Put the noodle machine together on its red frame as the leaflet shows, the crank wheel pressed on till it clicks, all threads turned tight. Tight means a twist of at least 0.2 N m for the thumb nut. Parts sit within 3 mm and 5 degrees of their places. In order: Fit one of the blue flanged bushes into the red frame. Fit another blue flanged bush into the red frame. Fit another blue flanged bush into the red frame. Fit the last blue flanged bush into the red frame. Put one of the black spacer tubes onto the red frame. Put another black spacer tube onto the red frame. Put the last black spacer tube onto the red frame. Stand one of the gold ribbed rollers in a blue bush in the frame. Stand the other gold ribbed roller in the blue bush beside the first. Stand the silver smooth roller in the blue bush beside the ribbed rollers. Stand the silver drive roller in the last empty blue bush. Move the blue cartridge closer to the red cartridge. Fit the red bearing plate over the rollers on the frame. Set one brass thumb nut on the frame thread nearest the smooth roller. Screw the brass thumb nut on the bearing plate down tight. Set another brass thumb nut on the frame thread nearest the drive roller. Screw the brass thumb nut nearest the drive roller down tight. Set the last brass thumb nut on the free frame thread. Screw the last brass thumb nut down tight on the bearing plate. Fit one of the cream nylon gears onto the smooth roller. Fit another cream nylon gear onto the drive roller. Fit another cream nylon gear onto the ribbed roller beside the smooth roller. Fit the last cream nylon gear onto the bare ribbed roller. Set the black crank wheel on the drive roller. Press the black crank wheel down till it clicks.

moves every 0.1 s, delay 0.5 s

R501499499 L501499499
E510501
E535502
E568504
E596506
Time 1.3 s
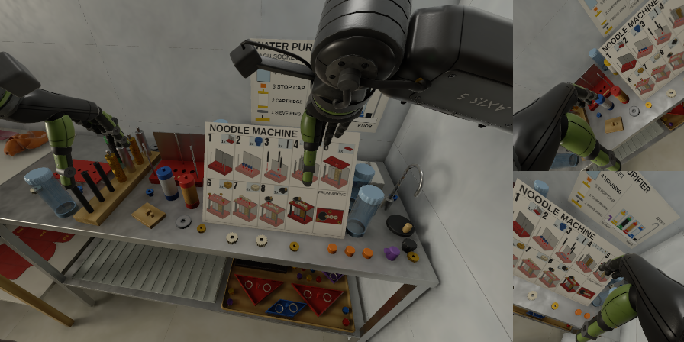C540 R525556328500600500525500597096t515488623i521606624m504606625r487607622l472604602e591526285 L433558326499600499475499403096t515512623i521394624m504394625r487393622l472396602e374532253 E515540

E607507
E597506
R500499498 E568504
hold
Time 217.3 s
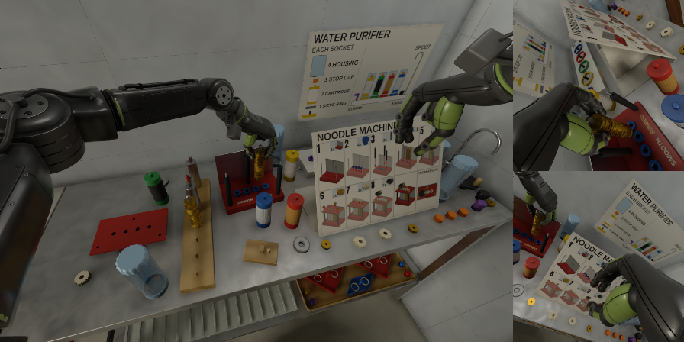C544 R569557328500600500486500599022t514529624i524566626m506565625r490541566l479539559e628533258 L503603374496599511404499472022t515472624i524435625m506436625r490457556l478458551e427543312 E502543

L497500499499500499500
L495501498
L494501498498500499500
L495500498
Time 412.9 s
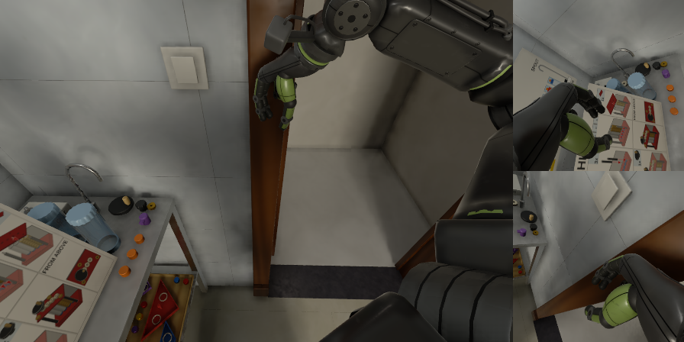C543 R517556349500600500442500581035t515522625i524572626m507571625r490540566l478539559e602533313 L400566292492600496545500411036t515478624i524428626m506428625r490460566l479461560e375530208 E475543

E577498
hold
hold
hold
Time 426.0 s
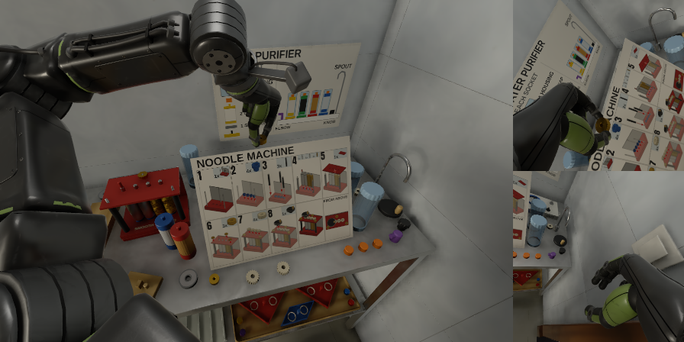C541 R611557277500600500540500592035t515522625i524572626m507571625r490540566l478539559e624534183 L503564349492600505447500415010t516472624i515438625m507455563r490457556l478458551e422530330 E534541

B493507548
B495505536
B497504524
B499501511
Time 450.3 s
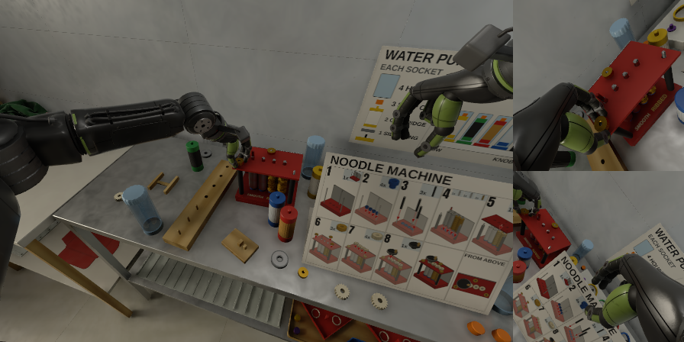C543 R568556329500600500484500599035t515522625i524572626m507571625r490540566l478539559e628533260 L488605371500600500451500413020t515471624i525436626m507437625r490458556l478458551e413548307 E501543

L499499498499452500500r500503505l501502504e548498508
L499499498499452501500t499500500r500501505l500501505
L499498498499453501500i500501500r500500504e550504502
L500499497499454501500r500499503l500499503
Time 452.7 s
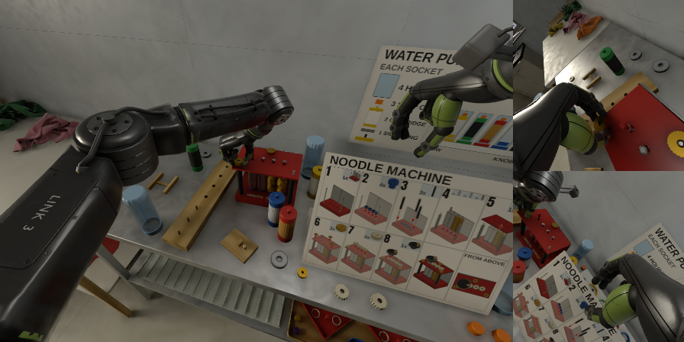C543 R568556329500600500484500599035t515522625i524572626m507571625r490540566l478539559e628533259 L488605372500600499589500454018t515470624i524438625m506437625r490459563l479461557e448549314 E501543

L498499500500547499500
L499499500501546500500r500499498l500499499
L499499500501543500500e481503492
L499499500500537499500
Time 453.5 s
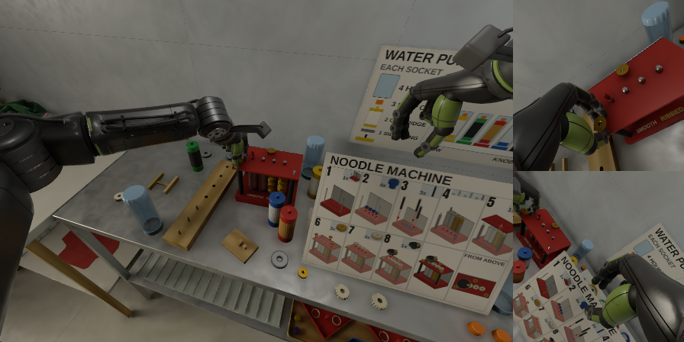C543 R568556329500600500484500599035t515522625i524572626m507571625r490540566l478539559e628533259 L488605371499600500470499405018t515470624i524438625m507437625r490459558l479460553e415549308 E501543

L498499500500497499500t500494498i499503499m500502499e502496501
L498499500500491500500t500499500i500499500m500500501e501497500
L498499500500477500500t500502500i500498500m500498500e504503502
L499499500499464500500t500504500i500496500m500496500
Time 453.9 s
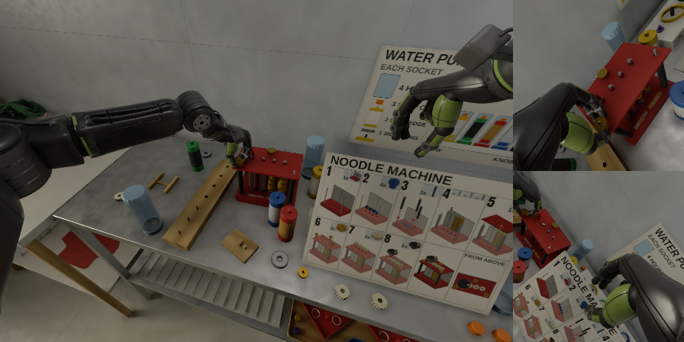C543 R568556329500600500484500599035t515522625i524572626m507571625r490540566l478539559e628533260 L488605371500600500438500421018t515471624i524438625m507437625r490458556l478459551e412550307 E501543

L499499499499457500500
L500499499500454500500t500501500m500498500
L500499499500452500500i500498500r500500503l500501504
L500499499500452500500m500499500r500501504l500501503e542496512
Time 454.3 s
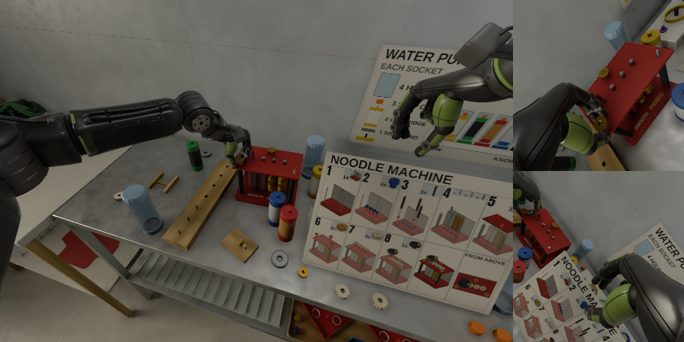C543 R568556329500600500484500599035t515522625i524572626m507571625r490540566l478539559e628533260 L488605371500600500443500418019t515471624i524437625m507436625r490458556l478459551e412548307 E501543

L500498498499452501500r500501503
L499498498499452501500r500500502l500500502e548499508
L499500498499452500500r500500502
L499499498500452500500e549504502
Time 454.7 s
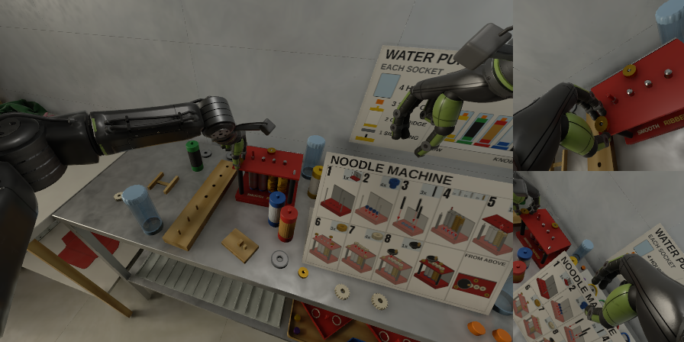C543 R568556329500600500484500599035t515522625i524572626m507571625r490540566l478539559e628533259 L488605372500600499498499400027t515475624i524434625m507433625r490458556l478459551e419548310 E501543

L500499498499455500500r500500502l500500502
L500498498499458500500r500500502
L499500497499468500500r500500502
L498500497500484501500r500500502l501500501
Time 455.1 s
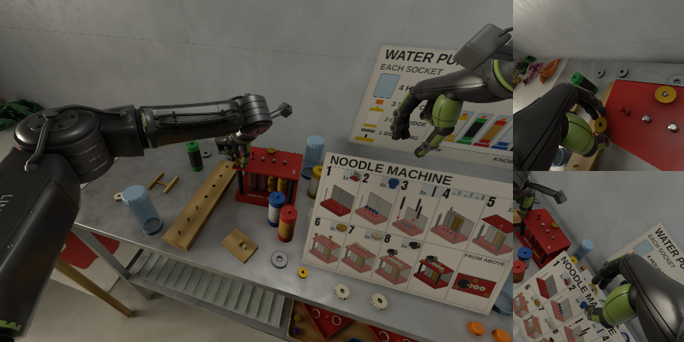C543 R568556329500600500484500599035t515522625i524572626m507571625r490540566l478539559e628533259 L488605372500600500563500423027t515474624i524432625m507432625r490459560l478460554e437548314 E501543

Lr500500502
Li499500500
Lr500501501l500501501
Lr500501501
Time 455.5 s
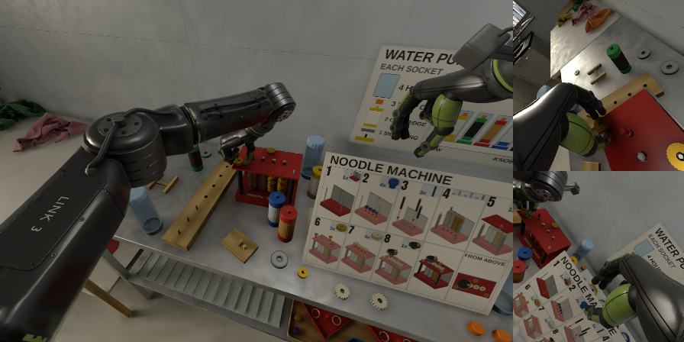C543 R568556329500600500484500599035t515522625i524572626m507571625r490540566l478539559e628533259 L488604372501600500598499480027t515474624i524432625m507432625r490459563l478460557e457550314 E501543

Lt500496500i500505500m500505500l500501501
L499499499500501500500
L499499499500502499500t500496500i500505500m500505500
L498499499500504499500t500501500i500501500
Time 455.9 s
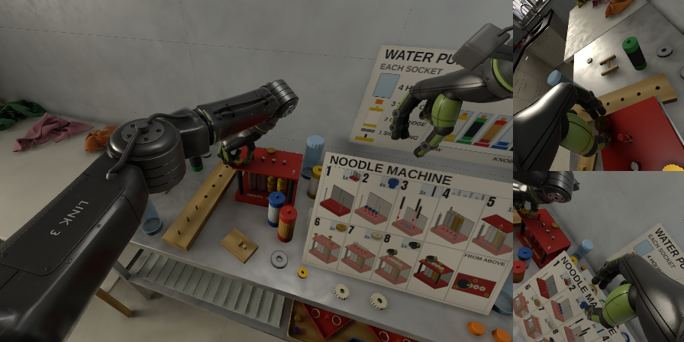C543 R568556329500600500484500599035t515522625i524572626m507571625r490540566l478539559e628533260 L488604371500600500600500494027t515474624i524432625m507432625r490459565l479460558e462552313 E501543

L498499499500507500500t501496499i500502499
L499499500501520500500t501490497i499505498m499503498r500500497l501500498
L499499500501535500500t501488497
L498498500501543500500t500492498r500500497l501499497
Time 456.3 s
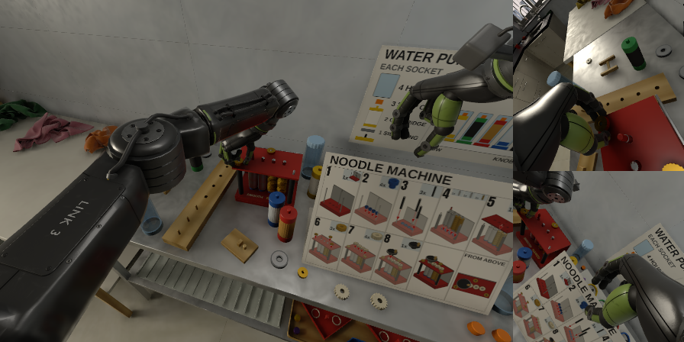C543 R568556329500600500484500599035t515522625i524572626m507571625r490540566l478539559e628533259 L488604371500600500600500493021t515472624i524436626m507436625r490460566l478461559e462552313 E501543

L498498500500546500500t501491498r500500497
L498498500500548500500t501489497i500505499m500503499r500500497l500500498e453493496
L499498500501548499500i500506499r500500497l500500498
L499498500501547499500t500488497m500504499r500500497l500500498e458496492
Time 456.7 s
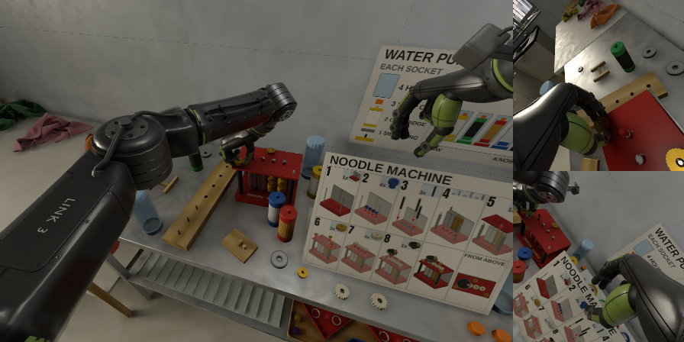C543 R568556329500600500484500599035t515522625i524572626m507571625r490540566l478539559e628533260 L488605372500600500596500471019t515471624i523437625m506437625r490460564l479461558e456551314 E501543

L499499500501547500500l500499498
L499499500501547500500i499506498r500499498l500499498
L499499500500548499500l500499498
L499499500500545499500e476507491
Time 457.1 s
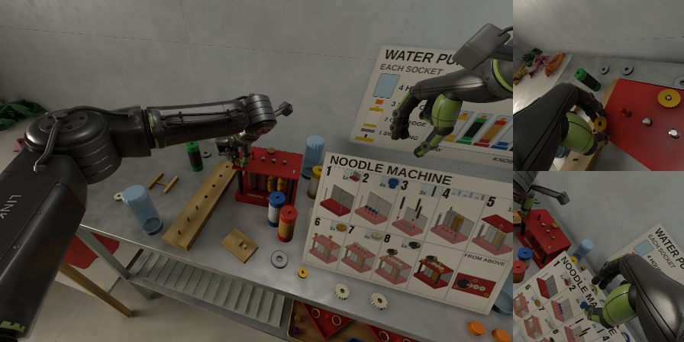C543 R568556329500600500484500599035t515522625i524572626m507571625r490540566l478539559e628533260 L488605371500600499556500417018t515471624i524437625m506438624r490460561l479460555e437548314 E501543

L499499500500542499500r499499499l500499499e483501492
L499499500501533499500
L499499500501517499500
Lr500499499
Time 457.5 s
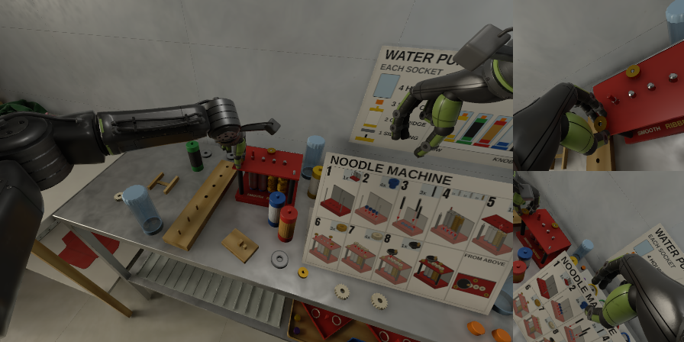C543 R568556329500600500484500599035t515522625i524572626m507571625r490540566l478539559e628533260 L488605371499600500489500401018t515470624i524437625m506438625r491460558l479459552e420548310 E501543

hold
hold
L499499500500496500500t500493498i499503499m500502499
L499499499500491500500t500499500i500501500m500501500
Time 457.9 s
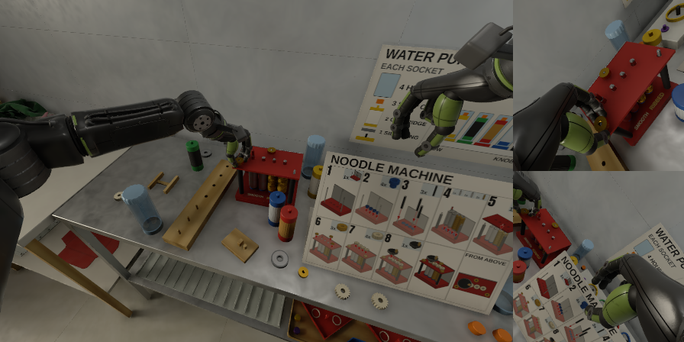C543 R568555329500600500484500599035t515522625i524572626m507571625r490540566l478539559e628533260 L488605371500600500439500420018t515470624i524437625m506438625r490459557l478458551e412549307 E501543

L499499499500477501500t500502500i500498500m500498500e506500503
L499499499499463501500t500503500i500496500m500496500
L499499499500455500500
L500499499500452500500
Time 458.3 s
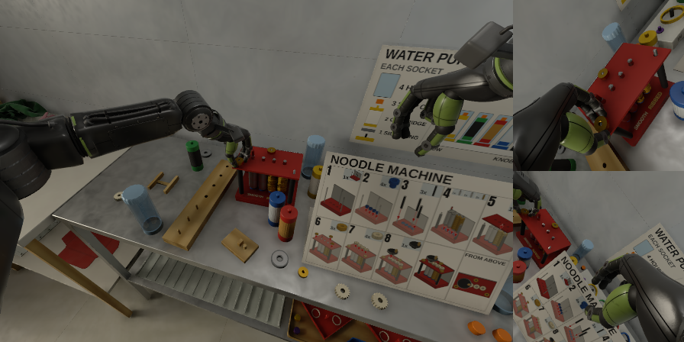C543 R568555329500600500484500599035t515522625i524572626m507571625r490540566l478539559e628533260 L488605372501600500439500421018t515471624i524437625m506438624r490458556l478458551e412550307 E501543

L500498499500452500500i500499500m500498500r500502502l500501502
L500498499500452501500i500499500r500501504l501502503
L499499499499452501500l501503504e546498510
L499499498499452500500r500500502e548497508
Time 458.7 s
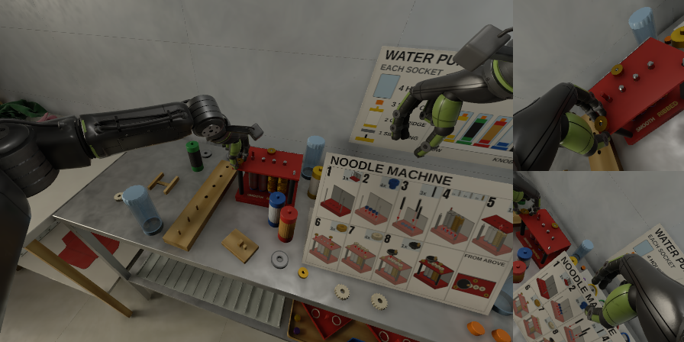C543 R568556329500600500484500599035t515522625i524572626m507571625r490540566l478539559e628533259 L488605371500600499474499403024t515474624i524434625m506435625r490458556l478458551e414550308 E501543

L499499498500452500500m500499500r500500502l501501503
L499499498500453501500r500500502l500500502
L499500498499455501500r500500502l500500502e550507498
L499498498499457500500r500500502l500500502
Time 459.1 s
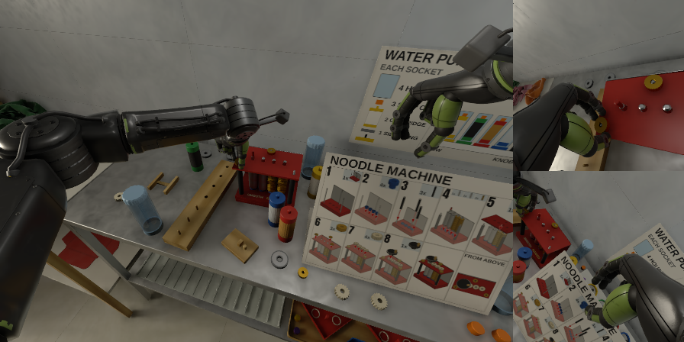C543 R568556329500600500484500599035t515522625i524572626m507571625r490540566l478539559e628533259 L488605372500600500542500409027t515474624i524432625m506433625r490459559l478460553e428549312 E501543

L499498497500469500500r500500502
L499499497500486500500r500500502l500500502
Lr500500502
hold
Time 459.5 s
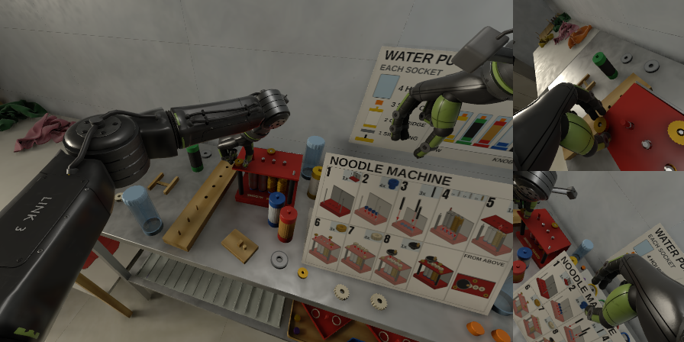C543 R568556329500600500484500599035t515522625i524572626m507571625r490540566l478539559e628533259 L488605372500600500591500458027t515474624i524432625m506432625r490459562l479461557e447551314 E501543

hold
hold
L499499499500501500500t500496500i500505500m501504500
L499499499500503500500
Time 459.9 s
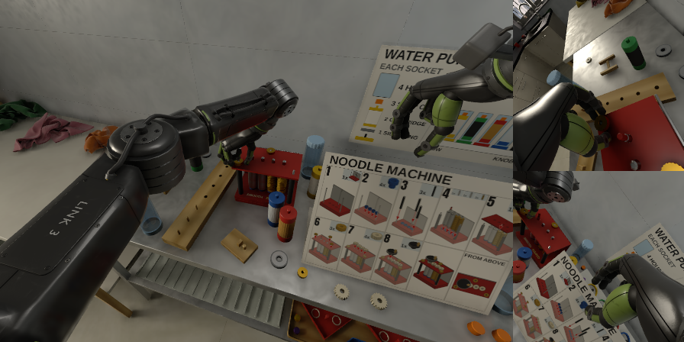C543 R568556329500600500484500599035t515522625i524572626m507571625r490540566l478539559e627533259 L488604371500600500600500494027t515474624i524432625m506432625r490459565l478461559e461552313 E501543

L499499499500504500500t500496500i500505500
L499498499500507500500t500496500i500499500m500504500
L499498500501520500500t500499500i500502500m499500500
L499499500501535500500t501494498i499504498m499502499r500500499l501499499e463492504
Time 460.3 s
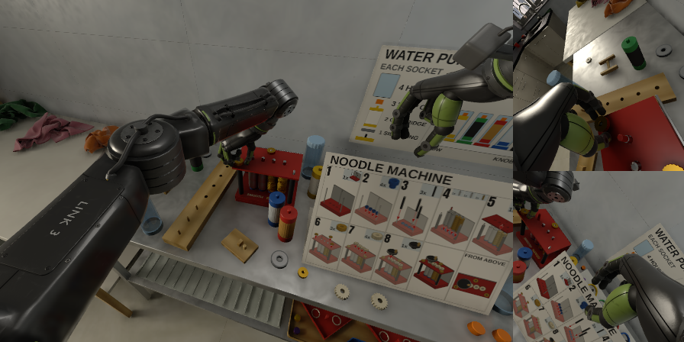C543 R568556329500600500484500599035t515522625i524572626m507571625r490540566l478539559e628533259 L488604371500600500600500494027t515474624i524432625m506432625r490459566l478461560e462552313 E501543

L498499499500543500500i499505499r500500497l501499497
L497499499500546500500t500495499i499502499
L498499499501547499500t499494498i500502499m500502499r500500497l500500497e455491497
L498499499501547499500t498493498i500503499m500502499r500500497
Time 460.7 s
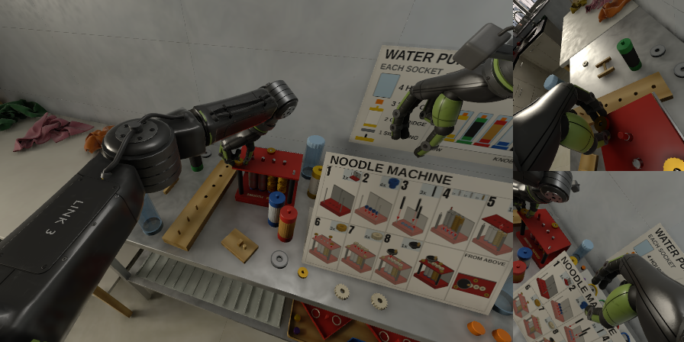C543 R568556329500600500484500599035t515522625i524572626m507571625r490540566l478539559e628533259 L488604372500600500599500484021t515471624i524435626m507436625r490459566l478461560e460552313 E501543

L498499499500547500500t498491497m500503499l500500498
L497499500500547500500t498490497i499504499r500500497l501499498
L497499500501548500500t498489497i499505499m500504499l501499498e463502489
L497499500501547499500r500499497l500499498
